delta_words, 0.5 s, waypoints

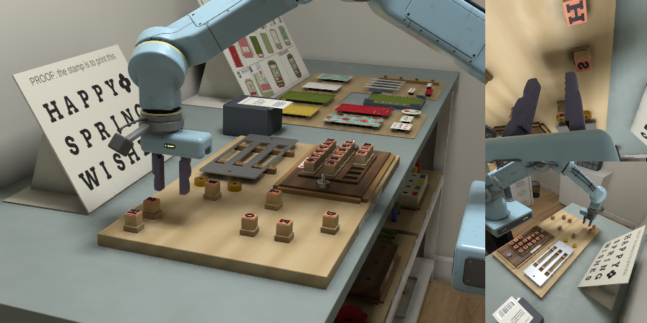R -118 384 1065, 0 100 0, -93 0 37, 32. Camera 1287, 1 31 95, 100 -2 0

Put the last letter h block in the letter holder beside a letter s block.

R left 52 down 11 near 39 tipaway 0
